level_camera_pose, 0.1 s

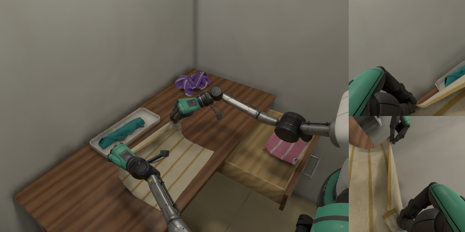R -25 791 964, -58 80 15, -75 -45 -49, 0, tips 13 45 124, 23 46 124, 6 53 126, -10 43 56, -22 42 51. L -240 765 713, -44 79 42, 56 61 -56, 0, tips 15 -43 125, 23 -51 126, 5 -47 124, -10 -43 56, -22 -42 51. Base. Camera 1708, -2 62 78, 100 4 0
R494698491442580515425455451000t500500500i500500500m500500500r500500500l500500500 L440691428456579542556561444000t500500500i500500500m500500500r500500500l500500500 B500500500

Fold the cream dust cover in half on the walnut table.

R496698490t506527486i497490495m499485491 L444691426456579543556561444000t503470485i496517493m499511492l501501501
